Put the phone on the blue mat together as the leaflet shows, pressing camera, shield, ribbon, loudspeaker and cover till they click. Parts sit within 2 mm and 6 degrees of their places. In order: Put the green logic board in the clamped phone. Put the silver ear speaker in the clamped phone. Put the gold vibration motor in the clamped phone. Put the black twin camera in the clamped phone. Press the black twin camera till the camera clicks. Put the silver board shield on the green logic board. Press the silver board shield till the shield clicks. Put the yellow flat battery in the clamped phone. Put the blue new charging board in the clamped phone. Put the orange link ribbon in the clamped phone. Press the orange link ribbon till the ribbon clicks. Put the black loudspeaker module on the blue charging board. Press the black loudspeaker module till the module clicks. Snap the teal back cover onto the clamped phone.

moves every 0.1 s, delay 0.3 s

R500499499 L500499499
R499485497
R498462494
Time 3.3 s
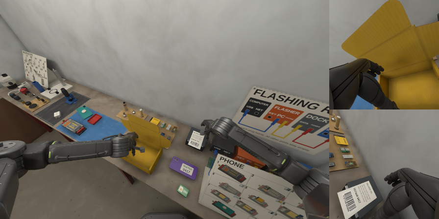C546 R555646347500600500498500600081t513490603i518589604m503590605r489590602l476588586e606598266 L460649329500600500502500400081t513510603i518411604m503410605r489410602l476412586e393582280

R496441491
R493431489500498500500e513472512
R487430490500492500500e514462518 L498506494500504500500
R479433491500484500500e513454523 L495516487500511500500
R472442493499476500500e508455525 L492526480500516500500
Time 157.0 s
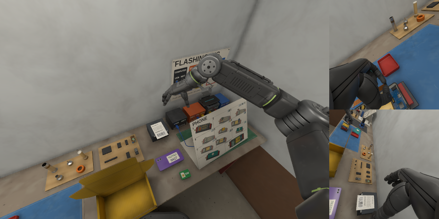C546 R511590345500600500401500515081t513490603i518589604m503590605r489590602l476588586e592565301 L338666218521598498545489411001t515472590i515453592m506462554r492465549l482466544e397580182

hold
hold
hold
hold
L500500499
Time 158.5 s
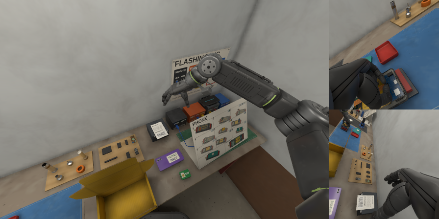C546 R511590345500600500401500515081t513490603i518589604m503590605r489590602l476588586e592565301 L337678215520598497549487414001t515472590i515453592m506462554r492465549l482466544e397589189

L501502499
L501502499i501504497r500499499l500499499
L501502499
hold
hold
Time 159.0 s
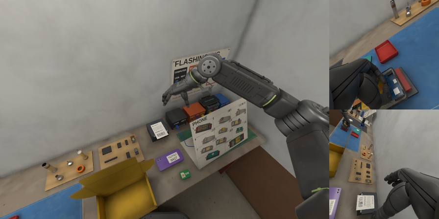C546 R511590345500600500401500515081t513490603i518589604m503590605r489590602l476588586e592565301 L337679215520598497549487414001t515472590i515453592m506462554r492465549l482466544e397590189

hold
Li500502500
hold
hold
L502499499
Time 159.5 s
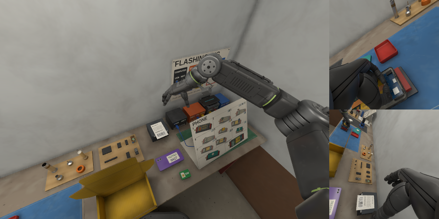C546 R511590345500600500401500515081t513490603i518589604m503590605r489590602l476588586e592565301 L337679215520598497549487414001t515472591i516454591m506462554r492465548l482465543e397591190

hold
hold
hold
L501499500501500499500
L501499500502501498500
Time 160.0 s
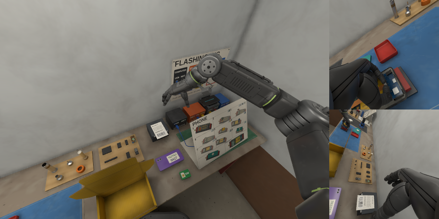C546 R511590345500600500401500515081t513490603i518589604m503590605r489590602l476588586e592565301 L337679214520598497549487414001t515472591i516454591m506462554r492465548l482465543e397590189

L501499500503502496500
L501499499503502496500
L501499500503502496500
L501499499502502496500
hold
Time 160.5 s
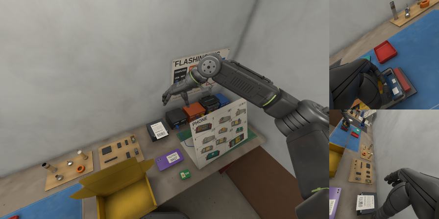C546 R511590345500600500401500515081t513490603i518589604m503590605r489590602l476588586e592565301 L337679215523597499548488413001t515472590i516453592m506462554r492465548l482465543e396591191

L501499499
hold
hold
L500499499500501500500
L500499499501502500500
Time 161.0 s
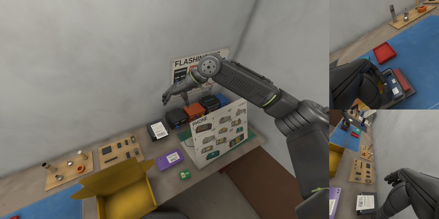C546 R511590345500600500401500515081t513490603i518589604m503590605r489590602l476588586e592565300 L337679215527596501546488412001t515472590i516453592m506462554r492465548l482465543e394593195

L500499500
hold
hold
hold
Lt500496498
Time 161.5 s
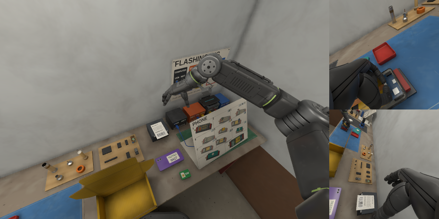C546 R511590345500600500401500515081t513490603i518589604m503590605r489590602l476588586e592565300 L337679215527596501544488411001t515472590i516453592m506462554r492465548l482465543e394593196

Lt500499500i500501500
Lt500501500i500499500
Lt500501500i500498500
Lt500502500i500498500
Lt500503500i499496500
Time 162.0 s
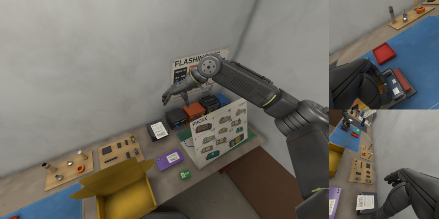C546 R511590345500600500401500515081t513490603i518589604m503590605r489590602l476588586e592565301 L337679215527596501544488411002t515472591i515453592m506462554r492465548l482465543e393593196

Lt500501500i499496500m500501504r500500501l500502502
Lm500500505r500501505l501502503
Lm500500505l500501504
Lm500500504l500500503
Lr500500502l500500503
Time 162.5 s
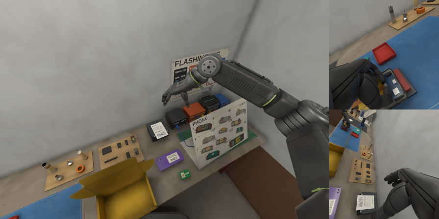C546 R511590345500600500401500515081t513490603i518589604m503590605r489590602l476588586e592565301 L337679215527596501544488411006t515474591i515449592m506463556r492465549l482466545e393593196

L501497499r500500502
L501494499m500500501
L501493499l500500501
L501493499m500500501r500501501
L501495499
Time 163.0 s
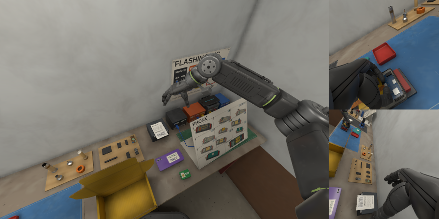C546 R511590345500600500401500515081t513490603i518589604m503590605r489590602l476588586e592565300 L337679215527596501544488411006t515474591i515448592m506463561r492466554l482467549e393593196

hold
hold
hold
L496497497500500504500t500497500i500503500
L491496494499501509500t500495500i501505500
L486496491499501513500i501505500
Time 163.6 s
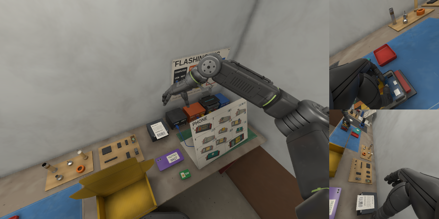C546 R511590345500600500401500515081t513490603i518589604m503590605r489590602l476588586e592565301 L337677215527596501544488411006t515474591i515448592m506463562r492467555l482467550e394591194

L484497490500501514500t500497500i501505500
L483498489500500515500t500497500i500505500
L484499490500500514500i500505500
L488501492499501512500t500496500
L492503494500501508500t500496499i500502499
